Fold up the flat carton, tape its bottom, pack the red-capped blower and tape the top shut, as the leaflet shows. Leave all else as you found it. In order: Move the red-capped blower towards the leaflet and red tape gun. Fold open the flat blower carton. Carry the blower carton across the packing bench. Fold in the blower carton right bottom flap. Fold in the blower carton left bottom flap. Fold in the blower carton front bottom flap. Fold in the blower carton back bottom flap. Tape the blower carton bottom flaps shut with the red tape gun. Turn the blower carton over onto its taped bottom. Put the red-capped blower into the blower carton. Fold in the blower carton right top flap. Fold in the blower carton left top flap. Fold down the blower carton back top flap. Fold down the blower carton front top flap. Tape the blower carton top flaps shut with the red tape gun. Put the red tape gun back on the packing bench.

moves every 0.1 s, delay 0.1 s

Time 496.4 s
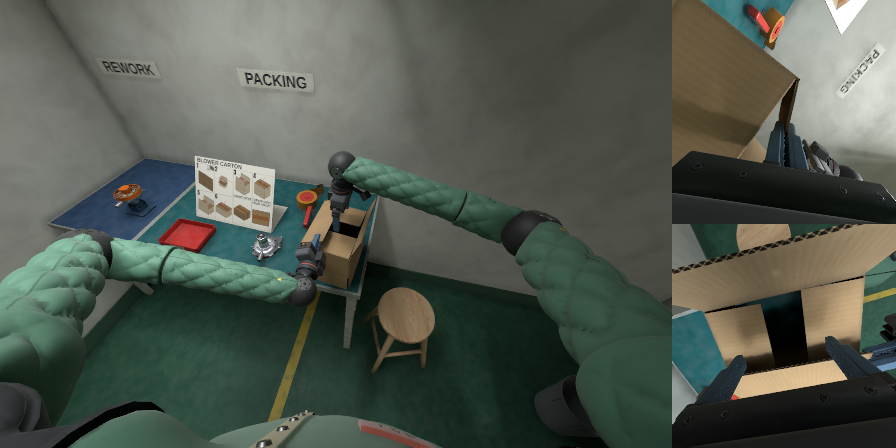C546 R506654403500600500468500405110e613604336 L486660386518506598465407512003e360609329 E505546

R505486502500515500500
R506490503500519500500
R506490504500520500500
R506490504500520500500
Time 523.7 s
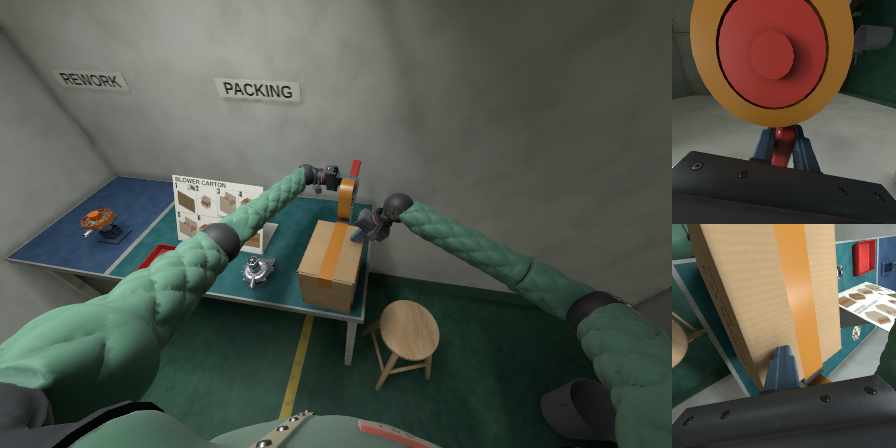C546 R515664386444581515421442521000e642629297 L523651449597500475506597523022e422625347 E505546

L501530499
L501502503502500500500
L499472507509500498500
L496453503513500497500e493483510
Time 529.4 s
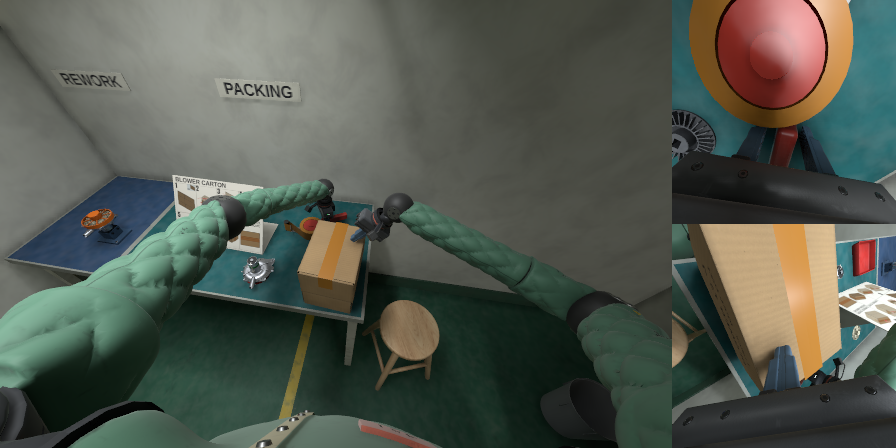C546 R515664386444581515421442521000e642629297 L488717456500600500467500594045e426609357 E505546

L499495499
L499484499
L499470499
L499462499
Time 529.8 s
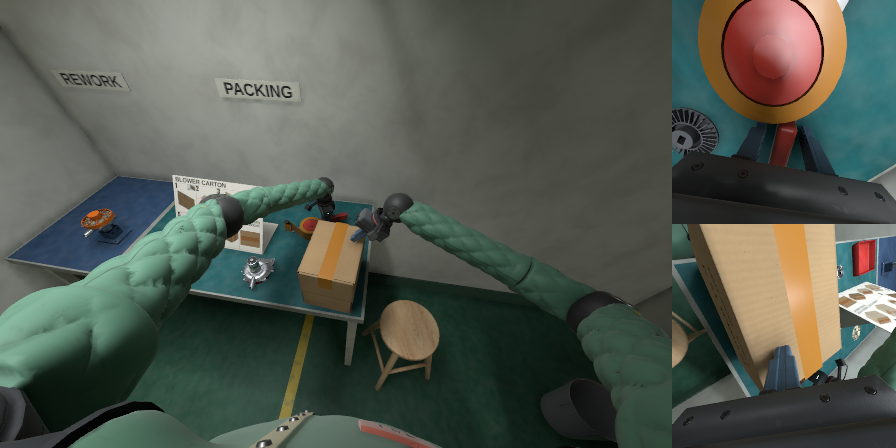C546 R515664386444581515421442521000e642629297 L488714456500600500467500594045e425608357 E505546

L499464499e498485506
L499478499
L500487498501499500540
L506477492504493497540
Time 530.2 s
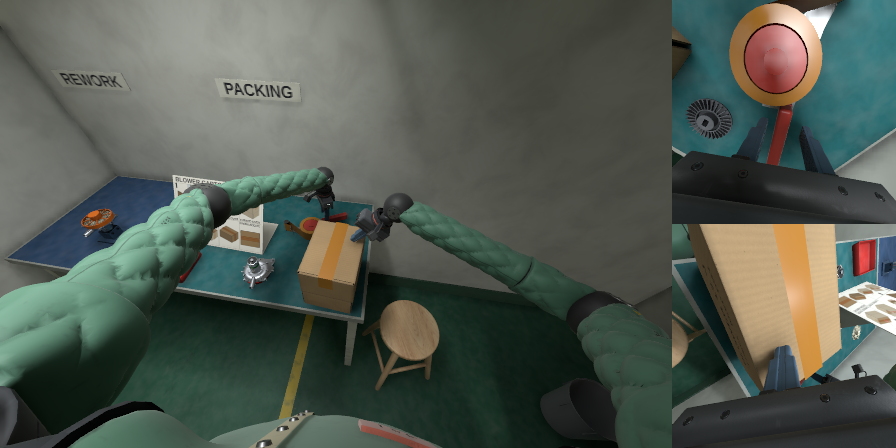C546 R515664386444581515421442521000e642629297 L488703456500600500467500594045e418601359 E505546

L512458487508487495540
L514447481510485493540e463483497
R499500500 L514446477511485492536e463481496
R500481502499500498500 L512448474512486492500
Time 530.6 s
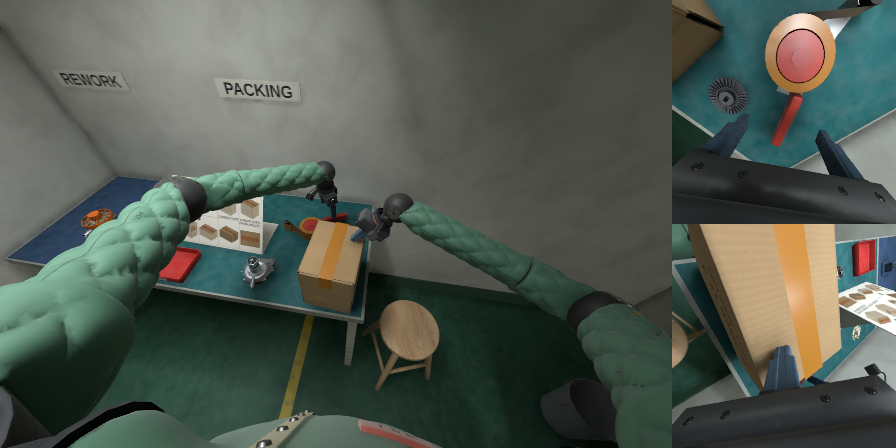C546 R515664386444581515421442521000e642629297 L493686450506599512451492587102e404595358 E505546

R502461506497500498500e497482520 L513449471513487493500
R509455519493500497500 L513453467513489493500
R516462532489499496500 L514454463514490492500
R520470540487498496500 L513459459515491492500
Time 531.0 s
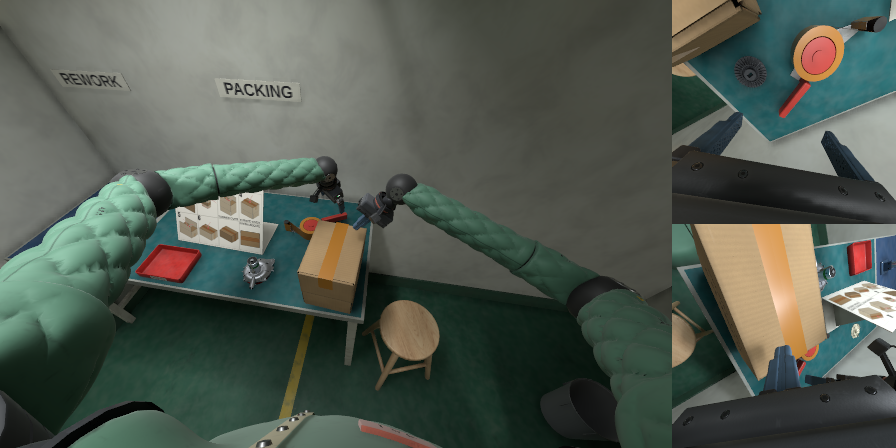C546 R517653389446583511420445523000e643623302 L498668440512595530437484576110e388588355 E505546

R521474541486498495500 L513463457515492492500
R520478542485499494500 L513469454516493492500e485507490
R517482542483499494500 L514473450517493492500e487512489
R509496534482499494500 L514479448518495493500e492519489
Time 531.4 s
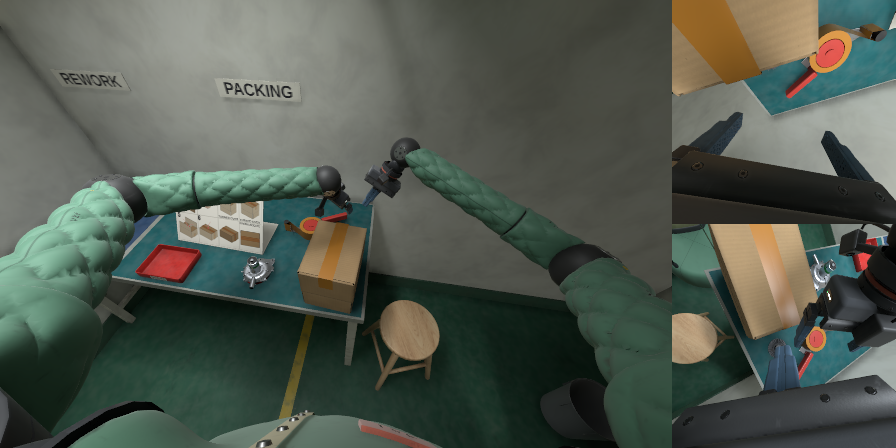C546 R526642407451587492416455532000e636612316 L503653422517584551426476563110e376588349 E505546

R499511525482498494500 L514484447518496493500e496525489
R488530514483498493500 L515490445518497493500e500530489
R479542505484498494500 L515494443519497493500e505533489
R475549497485499494500 L515499443519498494500e508536489
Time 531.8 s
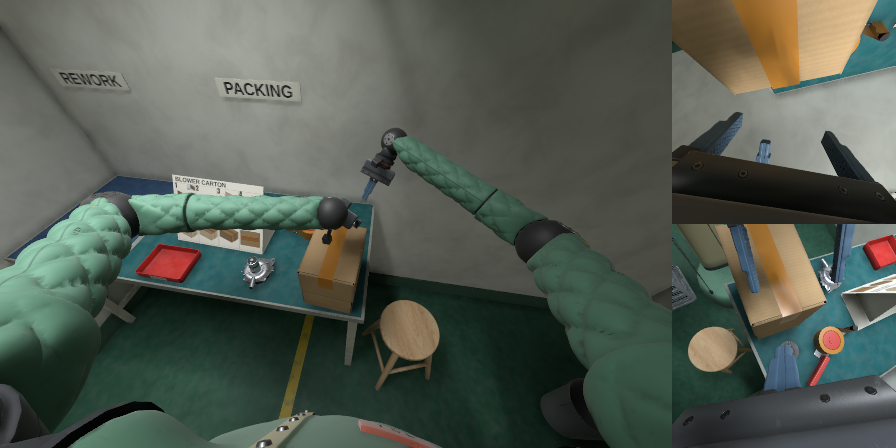C546 R525648419459585466412474540000e620607330 L509645398522564574419470550110e373596344 E505546

R475549495486499494500 L514502444518499494500e510538487
R475550495486499494500 L513507443518499494500e511540486
R474549495486499495500 L511509443518499495500e512539485
R475547495486499495500 L508512444518500495500e512538483
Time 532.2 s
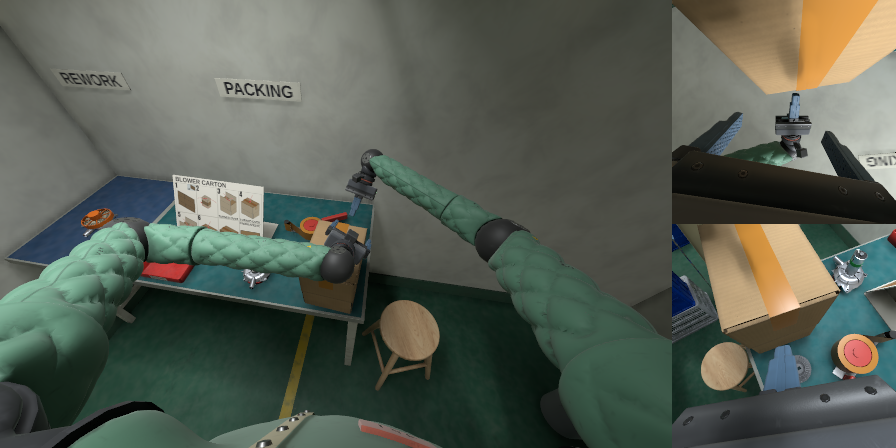C546 R515669418466578448410489542000e601612336 L514647376525541588415467540110e376611339 E505546

R476545496487499495500 L505513442518500495500e509537481
R486527497492499497500 L499515444517500495500e505534479
R495509498 L495517445515500494500e501530477
L487520448513500493500e492525474
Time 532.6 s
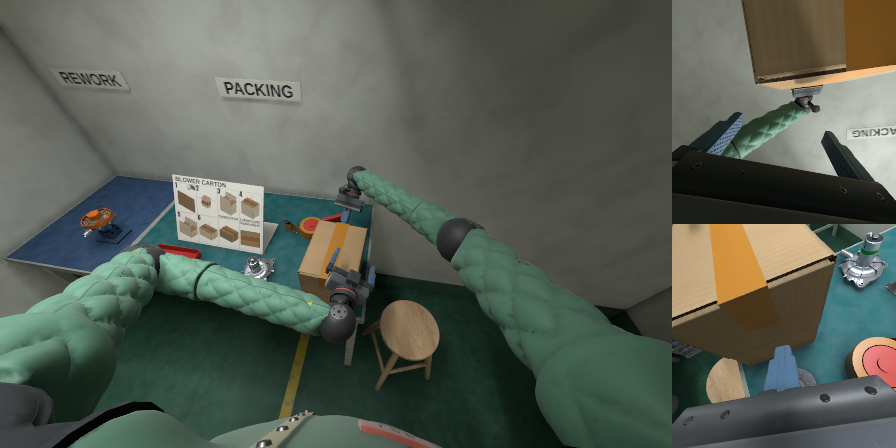C546 R508684417470570435409500542000e579616340 L515652353527517595412465532110e380626331 E505546

L479523451511500492500e484520472
R501498498 L469528463508499490500e475513470
L464534474504499488500e471506470
L463541488500499487500e472501474
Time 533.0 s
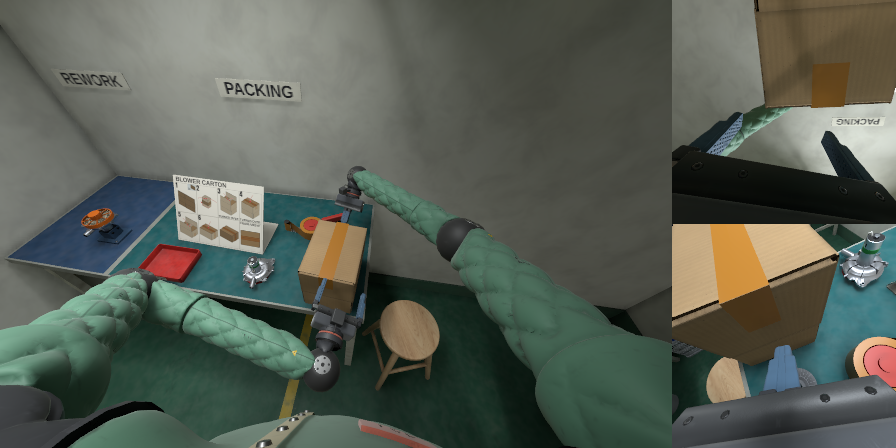C546 R507684417470571436409500542000e578616341 L504662336527500596407474527110e373635320 E505546

L466546497497499486500e476500477
L470550504496499486500e482502481
L476548507495499487500e488502485
L486532505496499491500e494501492
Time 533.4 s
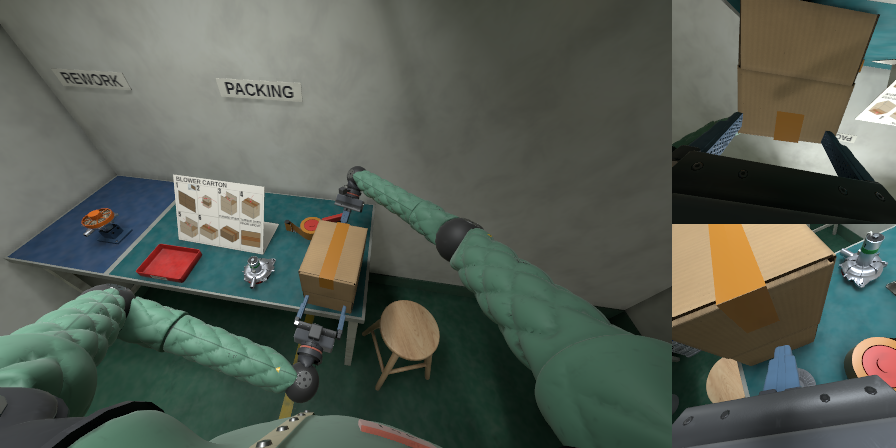C546 R508684418470571436409500542000e579615341 L491682336526499597404494526110e364636309 E505546

L496511501
hold
hold
hold
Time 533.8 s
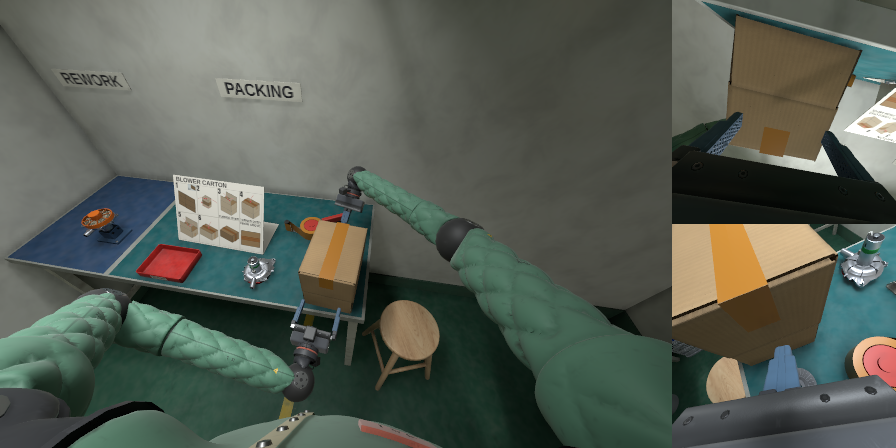C546 R508684417470571436409500542000e579616341 L488688337525500597403501525110e362637307 E505546

hold
hold
L502499500
hold
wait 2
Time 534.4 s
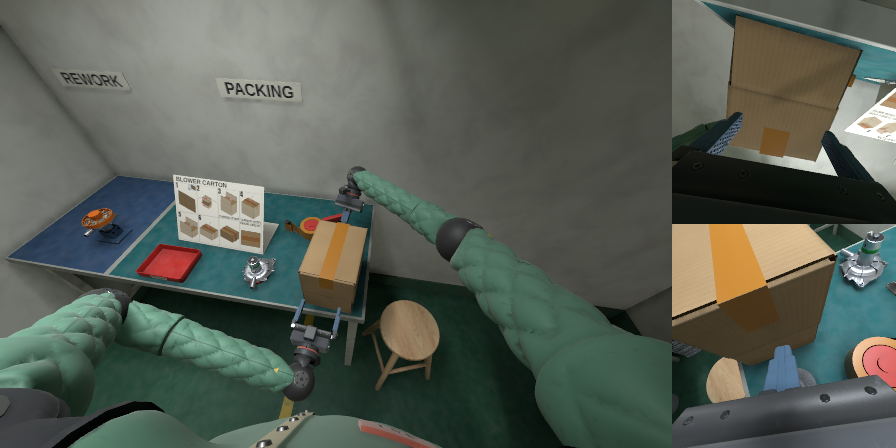C546 R508684417470571436409500542000e579616341 L489688337525500597403500525110e363637307 E505546

R502508485500501500500 L507498516500501500500
R502516474500502500500 L511498531500502500500e507492517
R502515474 L511498531
R500504484 L507499518
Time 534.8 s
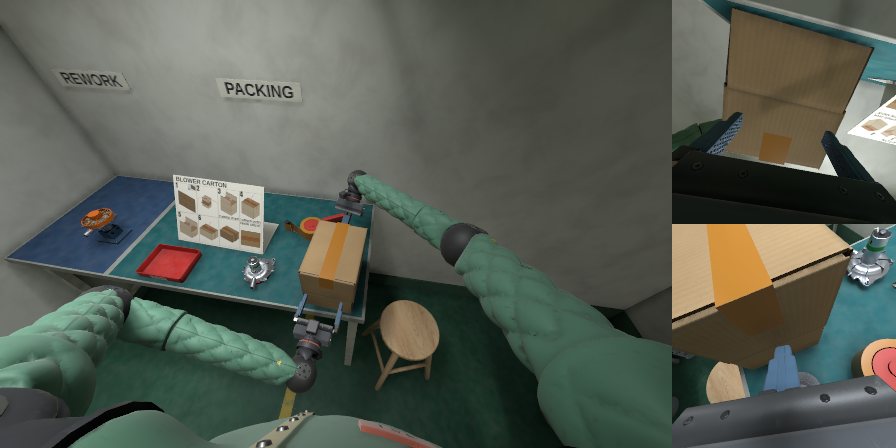C546 R508687414470571436410500543000e584620338 L490687341526500597403501526110e364636310 E505546

R499498492 L502499507
R499496495 L500497501
R496487496 L499487502
R496476498 L499475503e494488507
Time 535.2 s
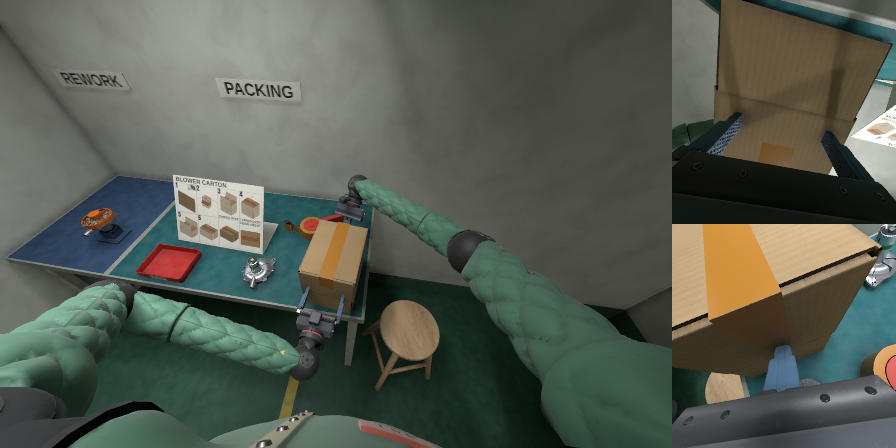C546 R507689409469571436410500544000e586622336 L492687348527500596404500527110e364635311 E505546

R496469499 L499468504e492484509
R497470498 L499469504502500504500e493485509
R498481497 L500480503507500521500e499485513
L501491502512500540500e505485519
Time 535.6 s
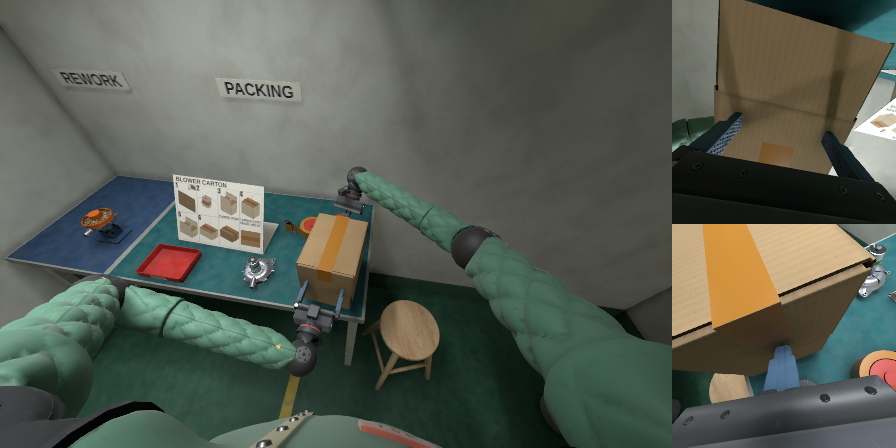C546 R506678410469571437410500544000e589619337 L491677348527501596404499527110e361630313 E505546

L502496502515500551500e510485523
L501498503515500554500e511485524
L501498503515500553500e512484525
L502498502515500553500e513483525
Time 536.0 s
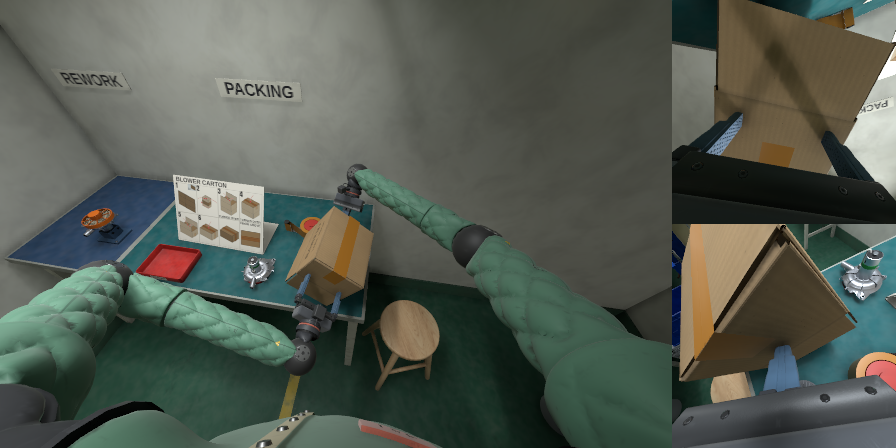C546 R506677410469571437410500544000e589618337 L491675348527500596420445523110e364625320 E505546

L502497502515500553500e515482525
L502497502515500553500e516481526
R500499496 L502498502515500554500e518481527
L502498502515500554500e520481527
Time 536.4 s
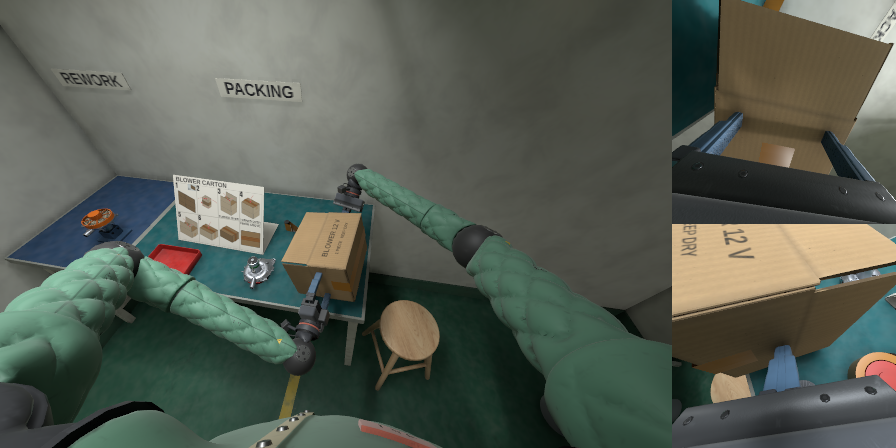C546 R506677410469571437410500544000e589618337 L491675348528501596489401504110e369619329 E505546

L502498502516500554500e522480527
L501498502515500552500e522479526
L502498502515500550500e525478527
L502498502514500550500e515486516
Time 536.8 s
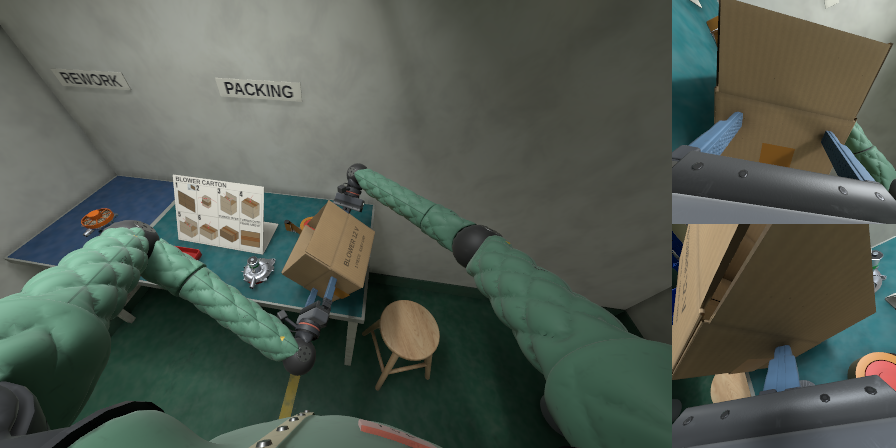C546 R506676410469571437410500544000e589618337 L491675348527501596561422483110e377611339 E505546

L502498502514500548500e509491510
L501498501514500548500e502496503
R500510496 L502508501511500536500e494511491
R500529496 L501527502506500518500e483532472
